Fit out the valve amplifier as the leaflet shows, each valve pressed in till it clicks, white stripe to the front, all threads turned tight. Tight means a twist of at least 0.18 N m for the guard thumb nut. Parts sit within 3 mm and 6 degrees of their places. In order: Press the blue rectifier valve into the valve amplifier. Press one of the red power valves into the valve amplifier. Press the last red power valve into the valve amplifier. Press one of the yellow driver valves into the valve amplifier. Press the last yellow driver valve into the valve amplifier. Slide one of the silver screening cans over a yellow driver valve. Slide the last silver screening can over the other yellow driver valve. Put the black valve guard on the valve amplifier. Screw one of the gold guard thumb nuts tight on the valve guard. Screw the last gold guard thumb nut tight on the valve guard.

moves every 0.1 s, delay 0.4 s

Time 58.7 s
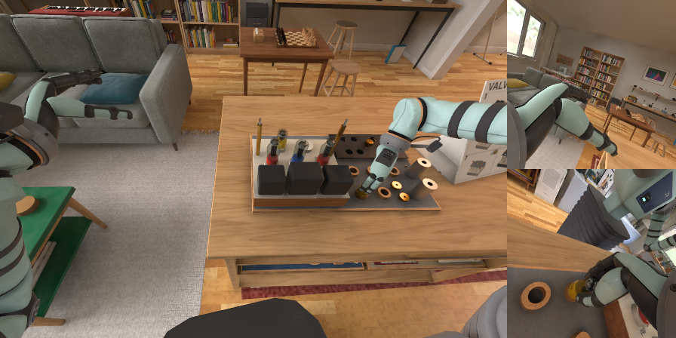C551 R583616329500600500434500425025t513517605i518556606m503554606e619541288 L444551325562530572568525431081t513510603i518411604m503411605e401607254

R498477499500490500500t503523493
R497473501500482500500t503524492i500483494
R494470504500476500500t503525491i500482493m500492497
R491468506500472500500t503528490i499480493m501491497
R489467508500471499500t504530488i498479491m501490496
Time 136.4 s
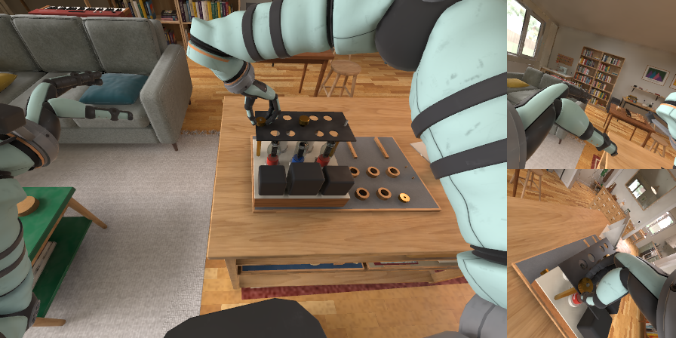C551 R507582354500600500597500524022t507523603i519557605m503557605e546518312 L444551325562530572568524431081t513510603i518411604m503411605e402607253

R500499499500472500500t503498501
R500499499500473501500t503499501
R501499499500479501500
R501499499500487500500
R501498499500494500500
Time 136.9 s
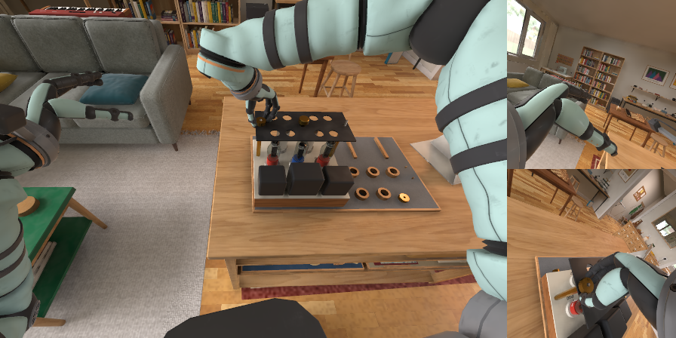C551 R507583354500600500576500565027t509519604i518560605m503559605e555516312 L444551325562530572568525431081t513510603i518411604m503411605e402607253

hold
hold
hold
Rt501503500i500498500m500498500
Rt501505500i500496500m500496500
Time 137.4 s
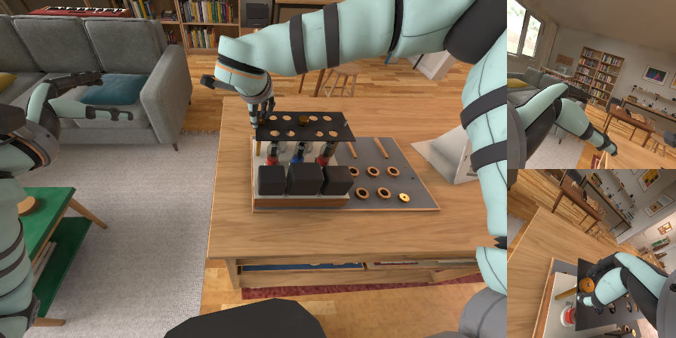C551 R507583354500600500550500586029t512518604i518560605m503561605e563516311 L444551326562530572568525431081t513510603i518411604m503411605e402607253

Ri500496500
R500499499t500505500i500496500m500496500
Rt500499500i500496500m500496500
Rt500499500i500501500m500496501
Rt500506498i500496499m500499500
Rt502520494i500488496m501495498
Rt502525491i499484495m501494497
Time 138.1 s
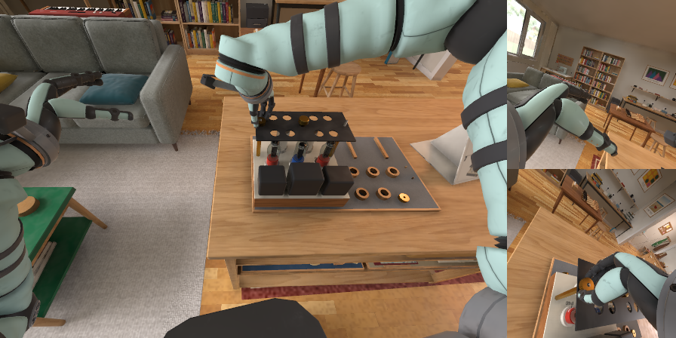C551 R507583354500600500551500586021t513522605i518556605m503556605e563516311 L444551325562530572568525431081t513510603i518411604m503411605e402607253

Rm501493497
Ri499485495m500492497
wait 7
R501498499500501500500
R501498499500511500500
R502498499500522500500
R502498499500527500500
R502498498501528500500t503524490i499485494m501491496
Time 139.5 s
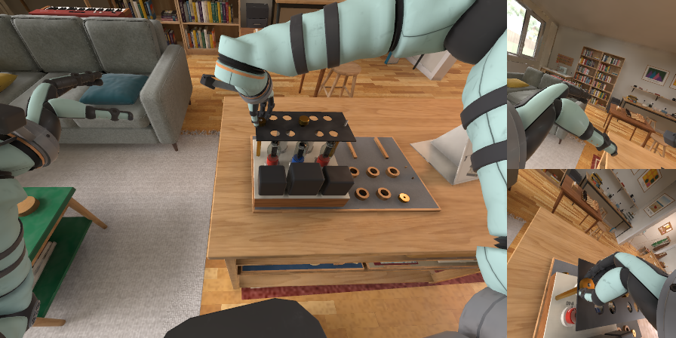C551 R507583354500600500551500586017t513525604i518554605m503555605e563516311 L444551325562530572568525431081t513510603i518411604m503411605e402607253

R502498497501528500500t506527489i498484494m501489496
R503498497500528500500t508529487i498482493m500487495
R503498497500528500500t511531486i498482492m500485494
R503498496500526500500
R503498495500516500500t514531486
